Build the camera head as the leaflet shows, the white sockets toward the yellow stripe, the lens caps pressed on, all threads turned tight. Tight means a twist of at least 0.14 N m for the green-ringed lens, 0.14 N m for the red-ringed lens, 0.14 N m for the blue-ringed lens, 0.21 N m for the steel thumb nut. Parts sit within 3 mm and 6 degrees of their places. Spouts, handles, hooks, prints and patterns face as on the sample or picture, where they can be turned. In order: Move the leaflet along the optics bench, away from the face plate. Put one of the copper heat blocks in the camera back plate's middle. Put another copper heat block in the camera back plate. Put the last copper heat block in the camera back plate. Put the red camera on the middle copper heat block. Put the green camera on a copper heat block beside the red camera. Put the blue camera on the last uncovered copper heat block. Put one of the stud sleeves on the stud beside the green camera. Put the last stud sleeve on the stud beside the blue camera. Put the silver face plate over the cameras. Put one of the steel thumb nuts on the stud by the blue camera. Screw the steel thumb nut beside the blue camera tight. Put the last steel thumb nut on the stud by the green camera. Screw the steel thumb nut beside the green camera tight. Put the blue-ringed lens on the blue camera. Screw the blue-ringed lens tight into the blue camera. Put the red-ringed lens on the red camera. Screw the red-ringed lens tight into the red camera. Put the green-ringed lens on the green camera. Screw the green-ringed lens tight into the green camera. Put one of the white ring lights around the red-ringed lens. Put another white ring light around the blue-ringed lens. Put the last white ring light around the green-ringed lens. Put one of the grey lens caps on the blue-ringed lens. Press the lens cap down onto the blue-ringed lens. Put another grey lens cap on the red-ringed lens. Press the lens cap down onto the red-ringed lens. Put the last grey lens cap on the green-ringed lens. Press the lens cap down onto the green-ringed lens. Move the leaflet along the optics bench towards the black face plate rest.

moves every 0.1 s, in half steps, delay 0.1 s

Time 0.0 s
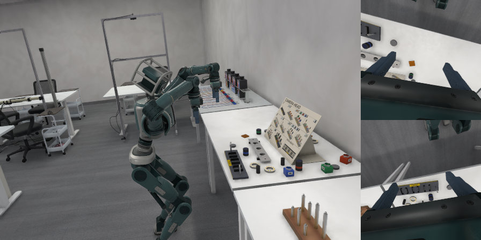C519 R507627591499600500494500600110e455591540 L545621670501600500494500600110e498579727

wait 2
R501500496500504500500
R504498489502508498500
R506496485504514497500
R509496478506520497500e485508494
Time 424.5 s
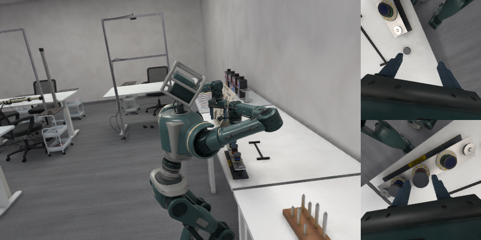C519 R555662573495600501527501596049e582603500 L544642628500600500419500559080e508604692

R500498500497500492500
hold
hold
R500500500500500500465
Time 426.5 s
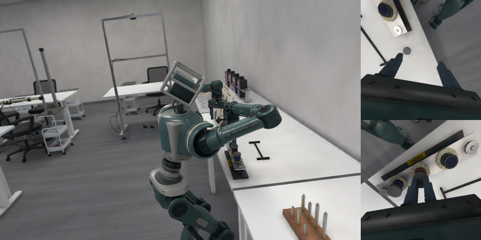C519 R555663573500600499527501596014e582600503 L543642628500600500419500559080e508604692

hold
R501494506 L495472507500490500500
R503470518500502500540 L485444517500480500500
R507462554502504500540 L463436535500474500500e439458512
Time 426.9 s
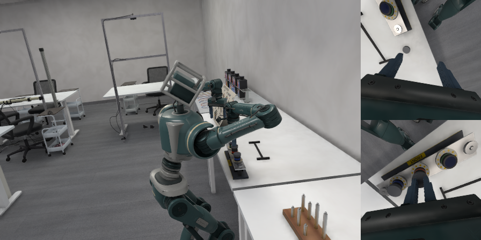C519 R555662574500600499527501596014e582600503 L543638629500600500416500555080e507603692

R510472585500506500536 L442442552500470500500e413464525
R513488603500508500500 L430458567500468500500e407494536
R516500605500508500500 L425476571500468500500e405516538
R515510603502508500500 L426492569500470502500e408528534
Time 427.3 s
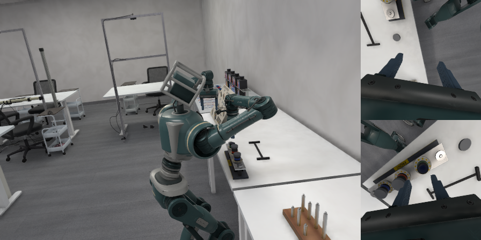C519 R558657596500600499533502594055e583595525 L527626643501600500405501531080e485599700

R515518603502508500500 L433504562500472502500e418536528
R517530601502508500500 L453514544500480502500e438532518
R516540597502508498500 L472516525500488502500
R515554589502508498500 L488514512500492502500
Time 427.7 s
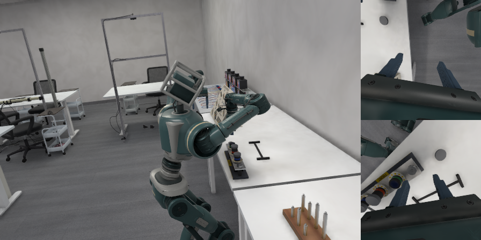C519 R561662615500600499538501593055e582597541 L517628653500600500401500517080e473605704

R513564579502508500500 L497510505
R512574559502506500500 L500506502500498500500
R509576539502506500500 L500502500
R505560519e498526525
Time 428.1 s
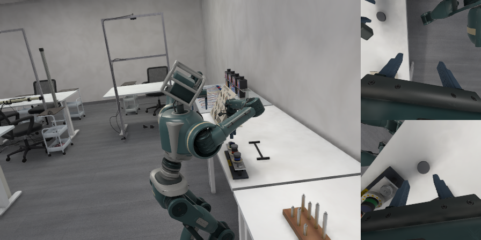C519 R563677630500600499543501590055e580605557 L516630654500600500401500513080e470607704

R503538508502504498500
R500522502
R500514500
R500506500
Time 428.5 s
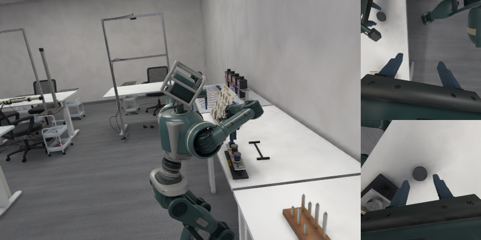C519 R563685632500600500545500589055e580610561 L516630654500600500401500514080e470607705

hold
hold
hold
R496516501
R494534501
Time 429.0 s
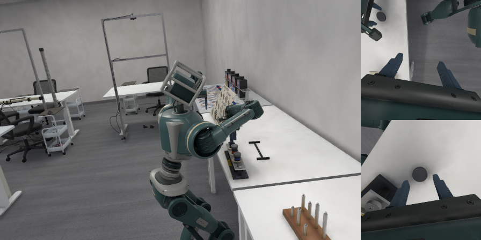C519 R563685632500600500545500589055e580610561 L516630654500600500401500514080e470607705

R494534501
R498524500
R498516500
R500510500
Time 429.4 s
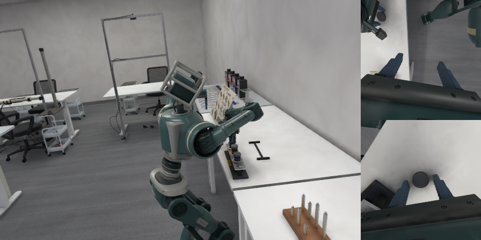C519 R562692632500600500545500589055e580613563 L516630654500600500401500514080e470607705

R500506500
R500502500
hold
R500500500500500500460
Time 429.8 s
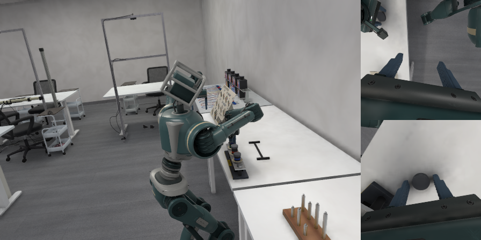C519 R562693633500600500545500589055e580614563 L516630654500600500401500514080e470607705

R500500500500500500460
R500500500500500500460
R500500500500500500460
hold
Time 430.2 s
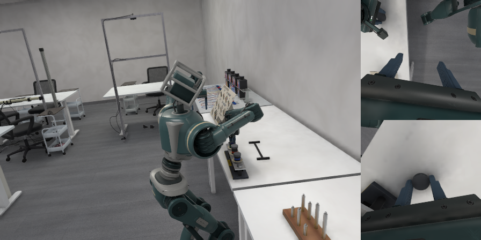C519 R562693633500600500545500589038e580614563 L516630654500600500401500514080e470607705

hold
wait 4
R500474500
R500446498500498500500
R496426487500494502500
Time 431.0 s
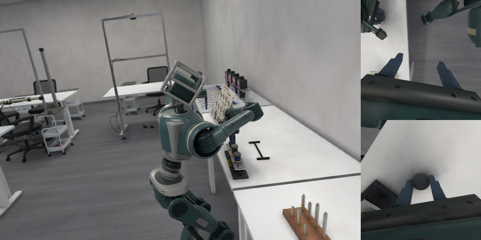C519 R562689633500600500545500589038e580613562 L516630654500600500401500514080e470607705

R493416473500492502500
R493418457498490500500
R490428441498490500500
R486442427500490500500e506458430
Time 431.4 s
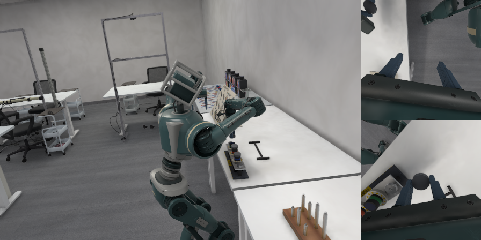C519 R561672625500600500539500592038e581604555 L516630654500600500401500514080e470607705

R484456417500490500500
R485470411498492500500
R485482411498492500500
R484496419498492500500
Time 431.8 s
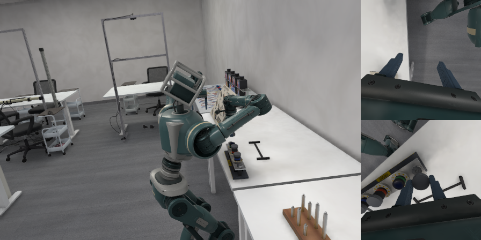C519 R557662604501600500531499595038e583596533 L516630654500600500401500514080e470607705

R489508433498494500500
R492512455498496500500
R496514474
R498512488500498500500
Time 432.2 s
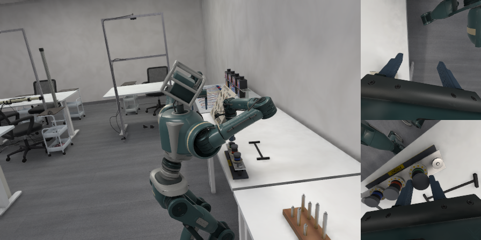C519 R556664594501600500528500596038e584597525 L516630654500600500401500514080e470607705

R499508496
R500506498
hold
R500500500
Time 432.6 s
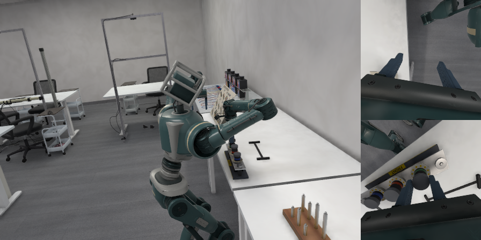C519 R555665593501600500527500596038e584598524 L516630654500600500401500514080e470607704

hold
R500500500
R500510500498500502500e499498504
R500518500
R500516500
R498512500
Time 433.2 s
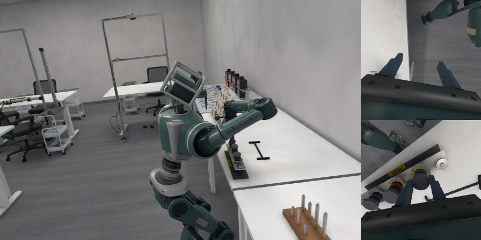C519 R555668593500600499527501596038e585598524 L516630654500600500401500514080e470607704

hold
hold
hold
R500504500
R500508500
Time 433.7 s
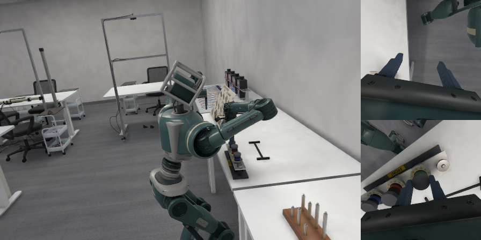C519 R555669593500600499527501596038e585599525 L516630654500600500401500514080e470607704

R500506500
hold
hold
R500502500500500500511
hold
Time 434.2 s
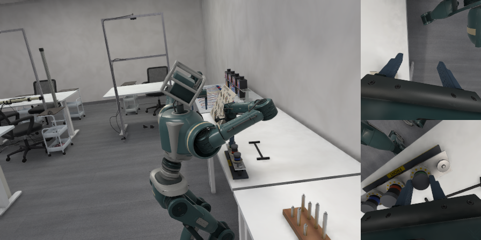C519 R555670593500600499527501596038e585599525 L516630654500600500401500514080e470607704

hold
hold
R500494500
R500484500
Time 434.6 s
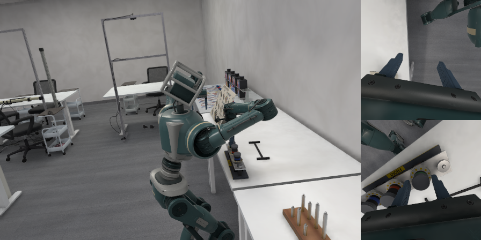C519 R555670593500600499527501596049e585599525 L516630654500600500401500514080e470607704

R500478500
R500484500
R500492500
hold
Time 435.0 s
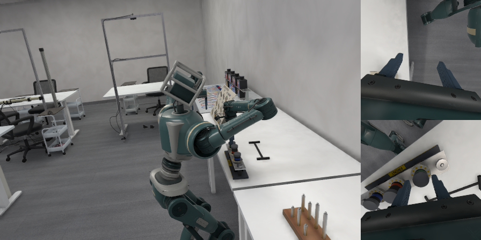C519 R555666593500600499527501596049e584598524 L516630654500600500401500514080e470607704

hold
R500500500500500500465
hold
hold
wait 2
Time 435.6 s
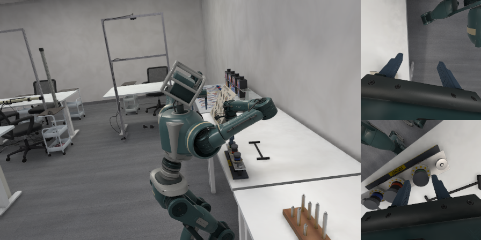C519 R555666593500600499527501596047e584598524 L516630654500600500401500514080e470607704

hold
hold
hold
hold
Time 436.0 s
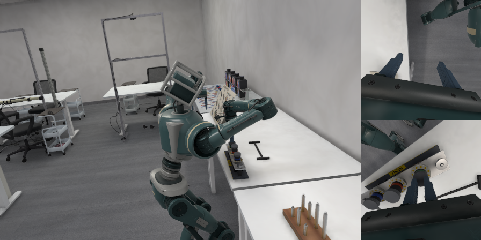C519 R555666593500600499527501596014e584598524 L516630654500600500401500514080e470607704

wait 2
R500506500
R500512500
R500514500
R500512500
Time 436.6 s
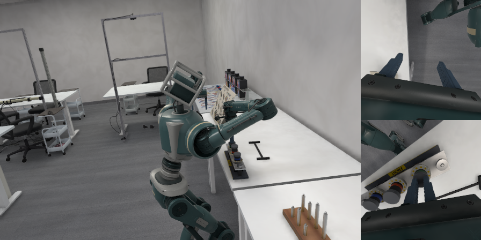C519 R555668593500600499527501596014e585598524 L516630654500600500401500514080e470607704

R502516500
R502518500
R502520500
R500520500
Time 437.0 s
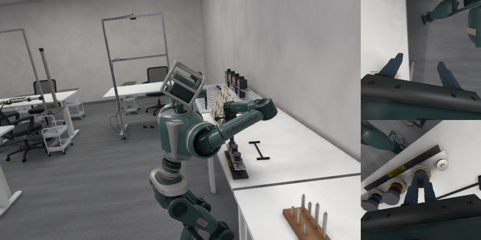C519 R555668593500600500527500596014e585599524 L516630654500600500401500514080e470607705

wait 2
R500496500
R500470500500498502540
R496434501500494500540
R490412500500490500540e480460489
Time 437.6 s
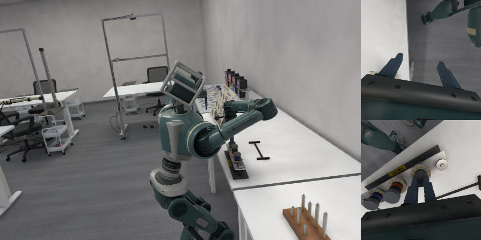C519 R555663593499600499526501597022e584596523 L516630654500600500401500513080e470607705

R480408499502488500540e476458492
R469414497502488500540e477462496
R461436496500490500536
R455460499500492500500
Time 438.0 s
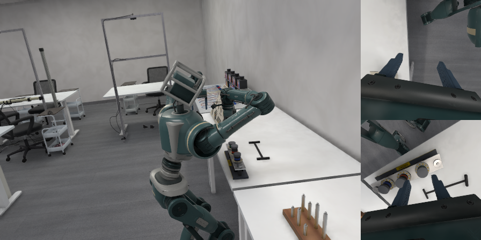C519 R550644592500600500518500598058e579588522 L516630654500600500401500514080e470607704

R464484500500494500500
R475502498
R488510500500498500500
R496508501
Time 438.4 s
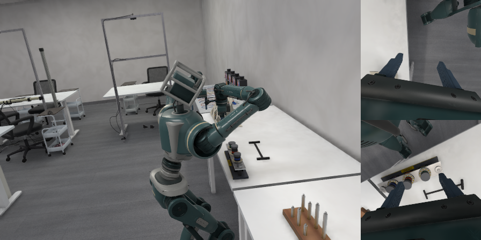C519 R543641592500600500514500599080e577586524 L516630654500600500401500514080e470607704

R500504500
hold
R500502500
hold
hold
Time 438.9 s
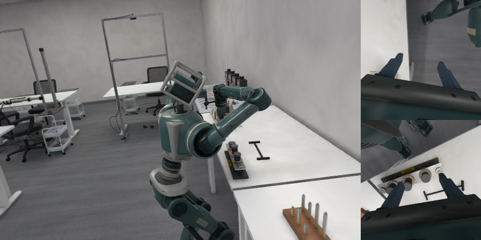C519 R543642592500600500513500599080e578586525 L516630654500600500401500514080e470607704

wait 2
B500502499
B501505498
B501507498
B501509497
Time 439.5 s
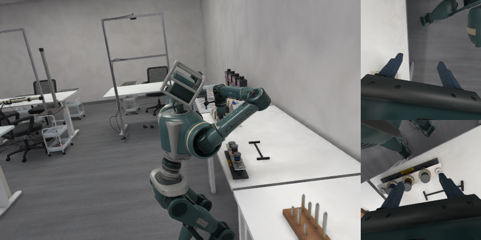C519 R542642594500600500514500599080e577586526 L516630656500600500401500514080e470607706

B502511496
B502514496
B502516495
B502518494
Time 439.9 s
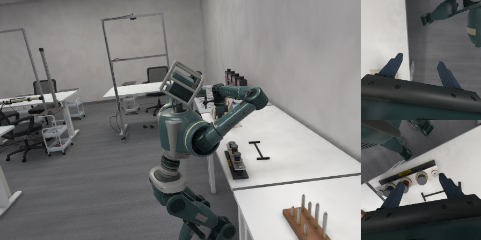C519 R541642598500600500515500599080e575586529 L515630660500600500401500515080e470607710

B503520493
B503522493
B504523493
B504525492
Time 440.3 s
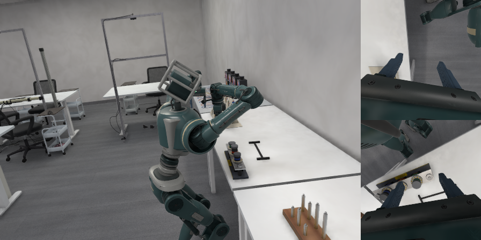C519 R539642605500600500517500599080e572586536 L515630668500600500401500517080e471607719

B504527491
B504529490
B504531490
B505532490
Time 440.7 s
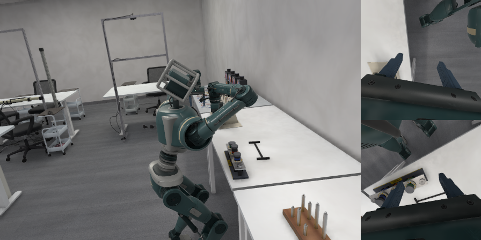C519 R537642616500600500520500598080e568586545 L514630679500600500402500520080e472607731

B505533489
B505534488
B505535488
B505536488
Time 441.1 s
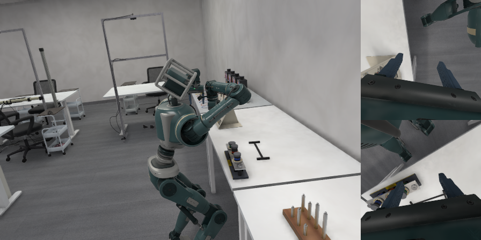C519 R534642630500600500524500597080e562586559 L514630695500600500403500524080e474607749

B506537488
B506538488
B506539488
B506539487
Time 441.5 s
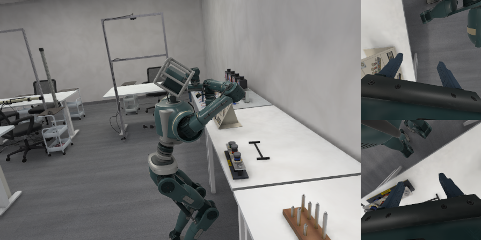C519 R532642645500600500527500596080e557586573 L515630710500600500404500527080e476607766

B506539487
B505539487
B505539487
B506539487
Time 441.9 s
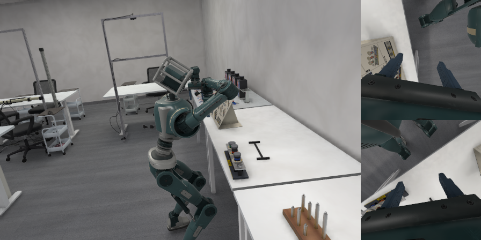C519 R531642658500600500531500595080e554586583 L515630723500600500405500531080e479607779

B506539487
B506539487
B506538487
B506537488
